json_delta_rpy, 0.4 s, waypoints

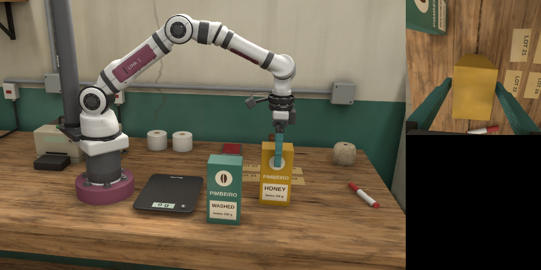R 368 -340 139, 0 0 -100, 71 71 0, 80. Camera -388 -1011 551, 56 76 -33, 80 -60 0

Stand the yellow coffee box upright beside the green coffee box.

{"arm": {"position": {"x": -0.1, "y": -0.1, "z": -12.0}, "rotation": {"roll": 0.1, "pitch": 0.2, "yaw": 0.1}}}
